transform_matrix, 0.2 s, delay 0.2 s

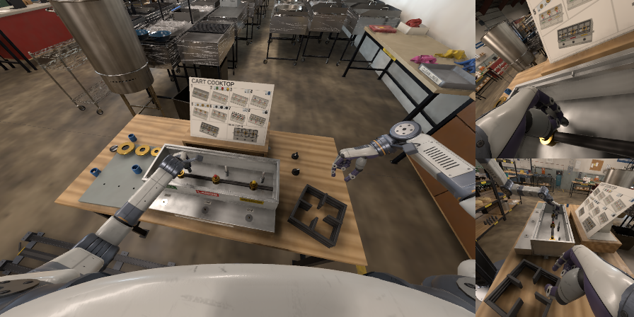R 439 -390 1012, -44 23 -87, 46 89 0, 17, tips 15 24 124, 15 70 125, 6 43 74, -10 40 66, -21 39 59. L 588 253 864, 13 -4 -99, -94 -32 -11, 0, tips 15 -42 123, 25 -50 124, 5 -47 122, -10 -43 56, -22 -42 51. Base. Head 0 52. Camera 122 -1 1524, 62 0 -79, 0 -100 0
right matrix: -0.771 0.461 -0.439 0.439 0.400 0.887 0.230 -0.390 0.496 0.002 -0.869 1.012; gripper: 0.017; thumb: 0.015 0.024 0.124; index: 0.015 0.070 0.125; middle: 0.006 0.043 0.074; ring: -0.010 0.040 0.066; little: -0.021 0.039 0.059
left matrix: 0.316 -0.940 0.130 0.588 -0.945 -0.324 -0.043 0.253 0.082 -0.110 -0.991 0.864; gripper: 0.000; thumb: 0.015 -0.042 0.123; index: 0.025 -0.050 0.124; middle: 0.005 -0.047 0.122; ring: -0.010 -0.043 0.056; little: -0.022 -0.042 0.051
base: 0.000 0.000 0.000
head: -0.001 0.907

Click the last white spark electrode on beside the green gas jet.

right matrix: -0.770 0.461 -0.441 0.441 0.401 0.887 0.229 -0.389 0.497 0.000 -0.868 1.012; index: 0.015 0.068 0.125; middle: 0.006 0.044 0.074; ring: -0.010 0.041 0.066
left matrix: 0.318 -0.940 0.122 0.590 -0.944 -0.326 -0.045 0.254 0.082 -0.101 -0.992 0.857; gripper: 0.025; thumb: 0.015 -0.028 0.124; index: 0.025 -0.071 0.125; middle: 0.005 -0.071 0.125; ring: -0.010 -0.040 0.060; little: -0.021 -0.040 0.054
